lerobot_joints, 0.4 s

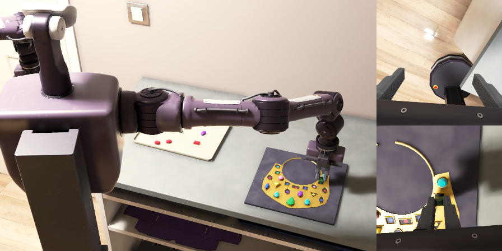R joints 80 97 -109 59 -65 15 -104, 226 -733 40, 0 0 -100, -36 -93 0, 13. L joints 123 39 -124 106 -72 21 153, 477 193 200, 0 0 -100, 0 -100 0, 110. Torso joints 784. Base. Camera -1090 -348 1320, 78 2 -63, 0 -100 -3
{"right_j1.pos": 80.0, "right_j2.pos": 97.1, "right_j3.pos": -108.7, "right_j4.pos": 59.0, "right_j5.pos": -65.4, "right_j6.pos": 15.4, "right_j7.pos": -103.9, "right_grip.pos": 12, "left_j1.pos": 122.8, "left_j2.pos": 38.9, "left_j3.pos": -124.0, "left_j4.pos": 105.8, "left_j5.pos": -71.5, "left_j6.pos": 20.7, "left_j7.pos": 152.8, "left_grip.pos": 100, "t1.pos": 784.1, "forward.pos": 0.0, "left.pos": 0.0, "turn_left.pos": 0.0}

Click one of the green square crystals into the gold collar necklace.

{"right_j1.pos": 79.1, "right_j2.pos": 96.4, "right_j3.pos": -110.0, "right_j4.pos": 58.6, "right_j5.pos": -63.6, "right_j6.pos": 16.6, "right_j7.pos": -103.7, "right_grip.pos": 0, "left_j1.pos": 122.8, "left_j2.pos": 38.9, "left_j3.pos": -124.0, "left_j4.pos": 105.8, "left_j5.pos": -71.5, "left_j6.pos": 20.7, "left_j7.pos": 152.8, "left_grip.pos": 100, "t1.pos": 784.1, "forward.pos": 0.0, "left.pos": 0.0, "turn_left.pos": 0.0}
